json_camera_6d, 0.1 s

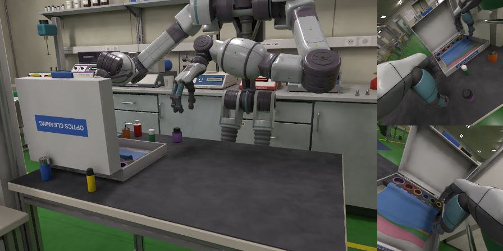R -357 -20 1106, -7 100 6, -42 3 -90, 75, tips 21 10 153, 30 105 154, 6 106 155. L -15 -75 1182, 0 98 20, 55 -17 82, 72, tips 22 -13 153, 30 -106 155, 6 -105 155. Base. Camera 377, -3 -97 -25
{"right": {"position": [-0.357, -0.020, 1.106], "rotation": [0.903, 0.088, -0.421, -0.425, 0.026, -0.905], "gripper": 0.075, "thumb": [0.021, 0.010, 0.153], "index": [0.030, 0.105, 0.154], "middle": [0.006, 0.106, 0.155]}, "left": {"position": [-0.015, -0.075, 1.182], "rotation": [-0.838, -0.115, 0.533, 0.545, -0.168, 0.821], "gripper": 0.072, "thumb": [0.022, -0.013, 0.153], "index": [0.030, -0.106, 0.155], "middle": [0.006, -0.105, 0.155]}, "base": [0.000, 0.000, 0.000]}

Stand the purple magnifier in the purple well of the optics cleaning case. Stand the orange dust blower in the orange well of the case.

{"right": {"position": [-0.335, -0.031, 1.144], "rotation": [0.906, 0.081, -0.415, -0.420, 0.078, -0.904], "gripper": 0.075, "thumb": [0.021, 0.010, 0.153], "index": [0.030, 0.104, 0.154], "middle": [0.006, 0.106, 0.155]}, "left": {"position": [-0.030, -0.073, 1.202], "rotation": [-0.803, -0.130, 0.581, 0.595, -0.178, 0.783], "gripper": 0.068, "thumb": [0.021, -0.013, 0.153], "index": [0.030, -0.105, 0.155], "middle": [0.006, -0.103, 0.155]}, "base": [0.000, 0.000, 0.000]}
